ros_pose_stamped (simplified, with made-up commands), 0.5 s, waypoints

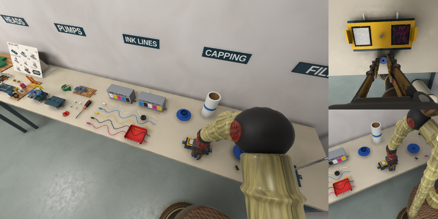R 429 217 28, 0 0 -100, 22 -98 0, 23. Base. Camera 41 234 934, 53 32 -78, 52 -86 0
pose: {position: {x: 0.4286, y: 0.2173, z: 0.0277}, orientation: {x: 0.994, y: 0.109, z: -0.002, w: 0.002}}
gripper: {position: 0.0234}
base: {forward: 0.0000, left: 0.0000, turn_left: 0.000}

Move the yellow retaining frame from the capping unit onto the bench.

pose: {position: {x: 0.4287, y: 0.2175, z: 0.0270}, orientation: {x: 0.994, y: 0.108, z: -0.004, w: 0.001}}
gripper: {position: 0.0675}
base: {forward: 0.0003, left: -0.0002, turn_left: 0.001}
